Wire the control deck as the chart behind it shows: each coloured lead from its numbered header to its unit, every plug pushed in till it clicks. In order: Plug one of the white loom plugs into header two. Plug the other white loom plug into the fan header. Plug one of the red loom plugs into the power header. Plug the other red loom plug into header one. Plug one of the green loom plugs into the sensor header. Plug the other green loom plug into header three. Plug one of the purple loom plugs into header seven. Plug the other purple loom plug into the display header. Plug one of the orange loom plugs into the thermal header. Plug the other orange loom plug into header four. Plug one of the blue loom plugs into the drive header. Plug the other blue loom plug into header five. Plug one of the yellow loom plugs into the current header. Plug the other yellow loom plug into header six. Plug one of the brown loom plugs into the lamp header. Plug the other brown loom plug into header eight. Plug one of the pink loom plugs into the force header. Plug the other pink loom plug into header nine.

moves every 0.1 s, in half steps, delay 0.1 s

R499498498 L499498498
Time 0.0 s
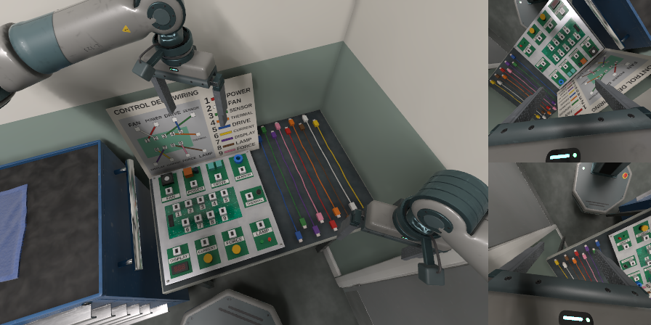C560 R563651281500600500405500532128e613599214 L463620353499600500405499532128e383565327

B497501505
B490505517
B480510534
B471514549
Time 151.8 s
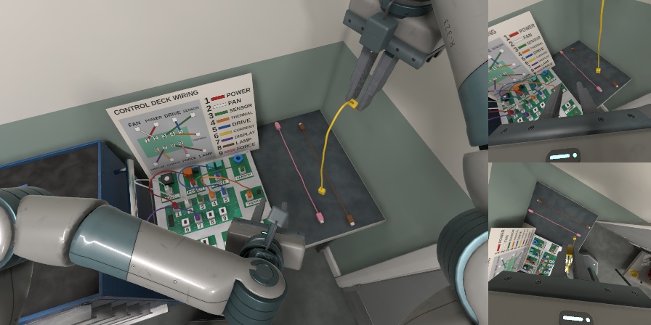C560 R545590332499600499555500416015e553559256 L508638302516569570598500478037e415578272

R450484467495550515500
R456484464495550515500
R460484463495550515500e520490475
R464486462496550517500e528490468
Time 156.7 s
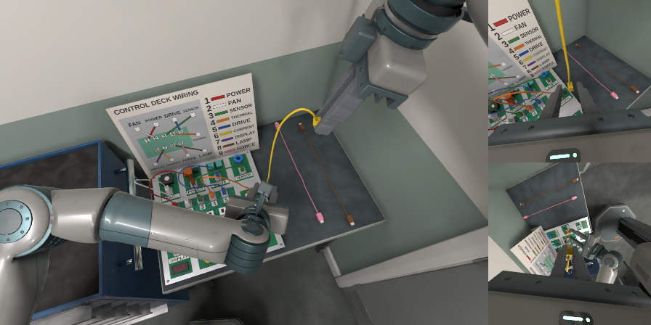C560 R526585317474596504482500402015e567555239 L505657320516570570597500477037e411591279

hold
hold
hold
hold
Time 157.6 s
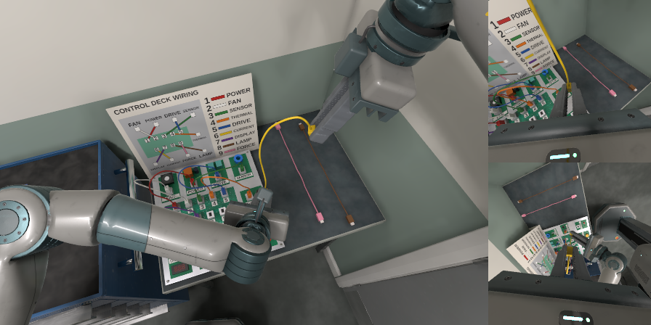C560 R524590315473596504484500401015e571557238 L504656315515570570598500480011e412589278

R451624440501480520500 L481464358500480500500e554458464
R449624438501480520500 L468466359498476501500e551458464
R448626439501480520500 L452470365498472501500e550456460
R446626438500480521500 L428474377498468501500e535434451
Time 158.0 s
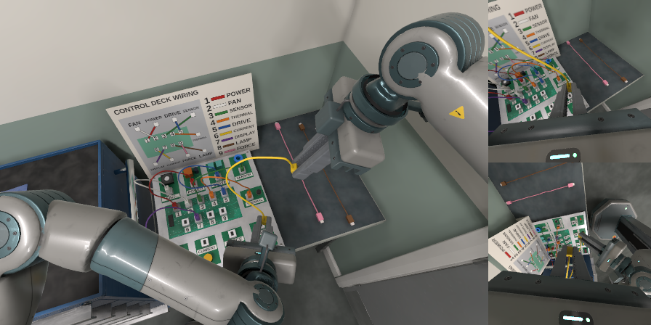C560 R518609306464593502494500400015e584569234 L502651294508570571599499490011e419582273

R446626438499480520500 L404480392500466503500e517414443
R445626439499480520500 L383490419500464503500e492410448
R440626443497480518500 L364502446498464501500e471434470
R436626447499480517500 L357518478498464501500
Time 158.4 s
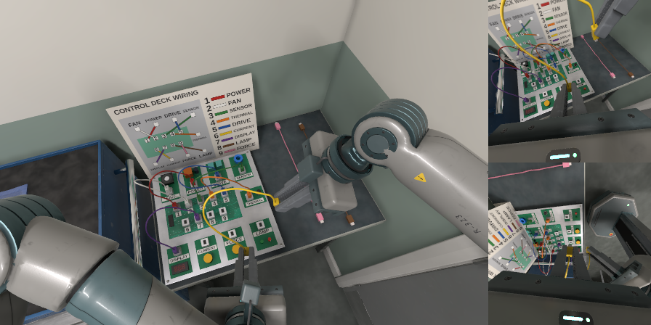C560 R510629297454589498505500400015e592581232 L490647276496569572600500506011e422570265

R431626454499480517500 L356534508498468501500
R425622459499480517500 L370552536498474501500
R420618466497482518500 L382566557498480501500
R410612475497484515500 L400576574
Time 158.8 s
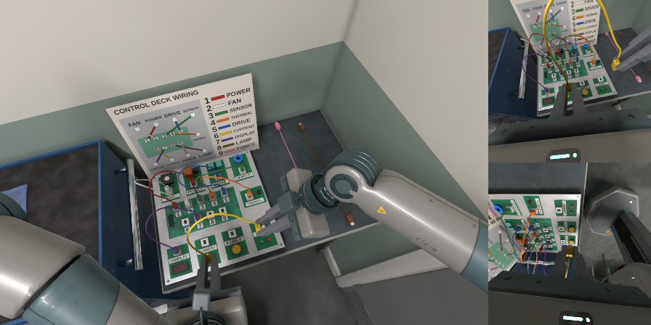C560 R499649289447584491516500401015e595591235 L468651275484569570597500523011e413567266

R400608486498486513500 L414580585500492500500
R389596500499488511500 L425584594e427558544
R381588513498490510500 L432586599
R376578522499492508500e414520609 L436588600
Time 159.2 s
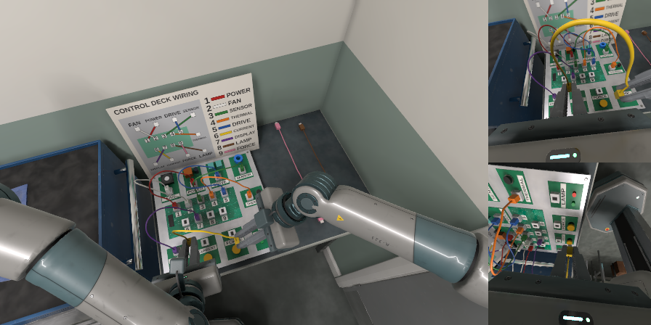C560 R485667287442580485524500403015e590596246 L454664288479570569596500529011e401575274

R379572528498494507500e407520607 L441584596e425580541
R397556525500496506500 L450568577e437570534
R426540519 L463548555
R457522511 L480526528
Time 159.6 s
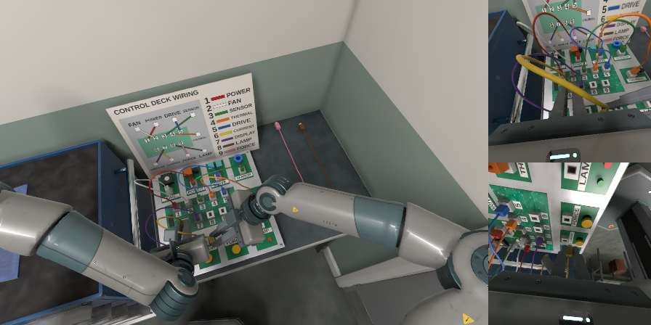C560 R467679290440577481529499404015e577599262 L445677304479570568596500529011e390585280

R481508503501500502500 L492510512
hold
hold
R496500498
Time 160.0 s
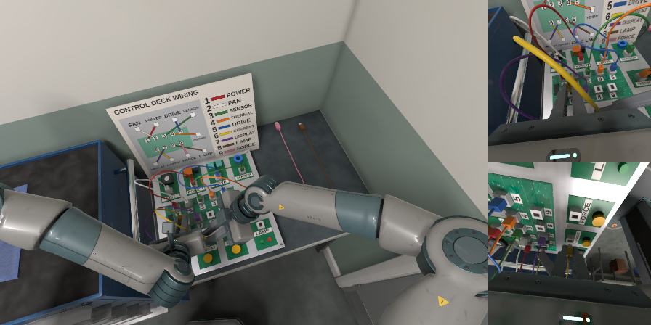C560 R462681292439577481529500404015e573600266 L442681307479570569596500529011e387589281

hold
L499500498
R497508497 L500508497
R495516497 L499516496
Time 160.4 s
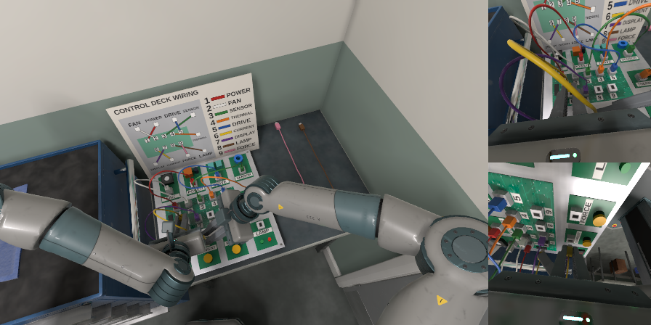C560 R461682292439577481529500404015e572600266 L442681308479570569596500529011e387589281

R495522497 L499522496
R495522497 L499522496
R496520498 L500520497
R499516498 L500518497
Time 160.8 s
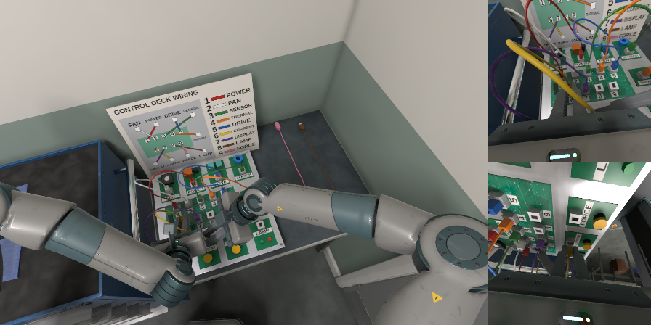C560 R461685292439577481529500404015e572602267 L442684307479570569596500529011e388591282

R497516497 L499516498
R497518497 L499516498
R497522497 L499518498
R497522497 L499520498
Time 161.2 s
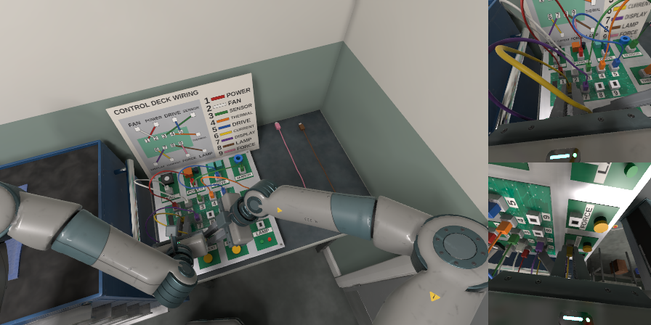C560 R461687292438576482529500404015e572604267 L443686307479569569596500529011e389594283

R497518497 L499518498
hold
L499512498
hold
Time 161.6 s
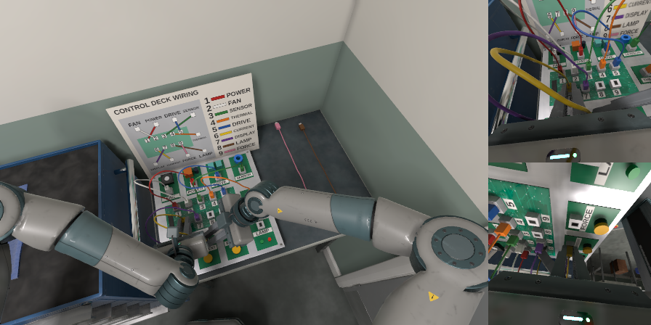C560 R461688292438576482529500404015e572604268 L443687307479569570596500529011e389595283

hold
R497510497500500497514 L499506498497500500514
R497506497500500497511 L499502498497500500511
R496498498 L499498498
R500482500 L497486497
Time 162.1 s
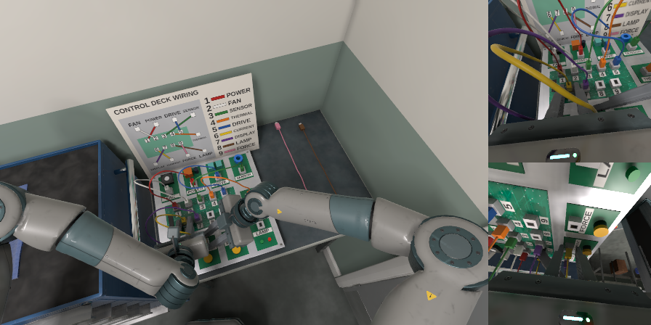C560 R461689292438576481529500404026e572605268 L443688307479569569596501529022e390595283

R514468501 L501474486e500480494
R530454504500498497496 L505466472e506472492
R556432504503492492500 L512454453e516464488
R578416504505484485494 L517444437e527460485
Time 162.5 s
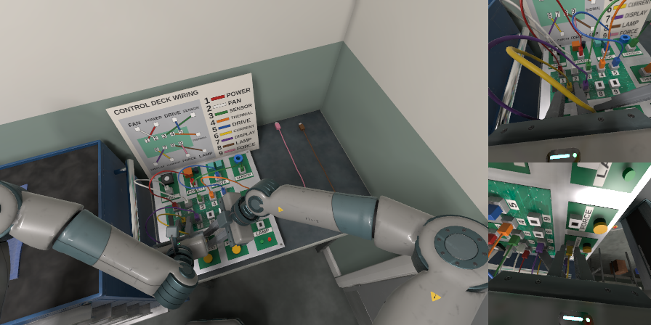C560 R462686292439577481529500404022e573603266 L443686306479570569596500529022e390593282

R595404500509476477500 L520436425e532458483
R604400495511470472496 L522434418e534452481
R610404495512466468500 L522434415e540454479
R613414503515464468500 L522434415e543454476
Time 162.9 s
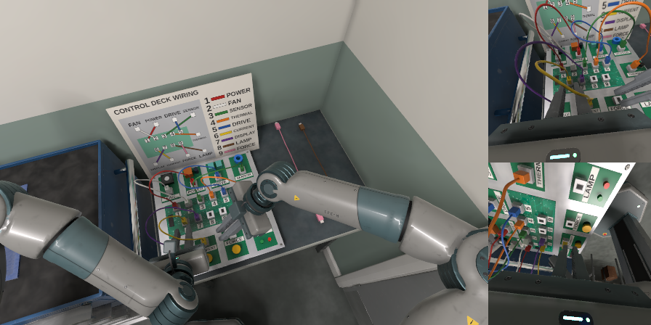C560 R476672293448583479539501408012e578595259 L446677296479569569596500529022e394586280

R617426510517462467500 L525434415e544454475
R622440519519462467500 L526432420500500500500e543448468
R626452526519462467500 L531430426500502500500e548424451
R628462535521464469503 L536426435500504500500e543414442
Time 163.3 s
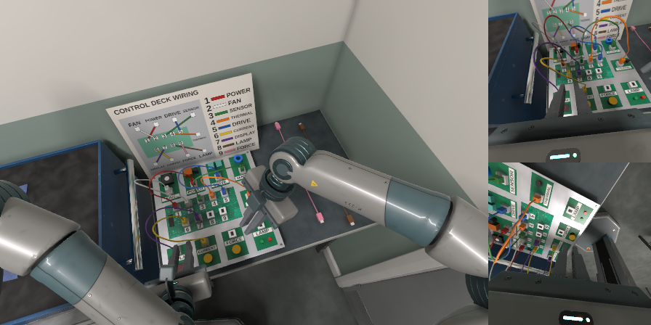C560 R494660294467592479556501417012e580586253 L450666283480569569596500529022e401578275

R632472542524464469500 L545420448500508500500e531420444
R633480547525464471497 L552416466498510501500e516438457
R634488554526464472500 L559416489498514501500e502454469
R630492559527464474500 L562418510500516500497
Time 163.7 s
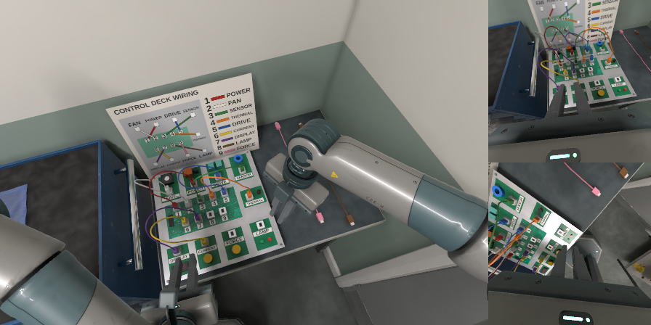C560 R514655301485598486571501430012e582584248 L457654274482569570597500525022e407565267

R623498566529462475500 L565424529500518500500
R614502571530462477504 L565428542502518499500
R601506580531462478500 L566434549502520499500
R589510587533464480506e515518490 L570442553502522499503
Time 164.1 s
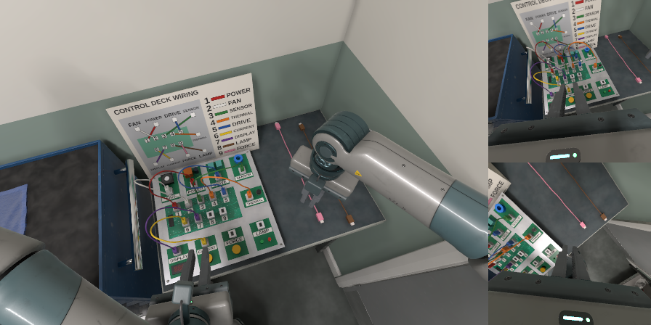C560 R536654312500600501585500447012e588586243 L469641278488570571599501516019e406560264

R574514598534464481500e510518496 L575450554502524499500
R562518605535464483507e507520502 L580460555502524499503
R548522614537462484500 L584474554502524499500
R538528620536462487500 L588488553502526499505
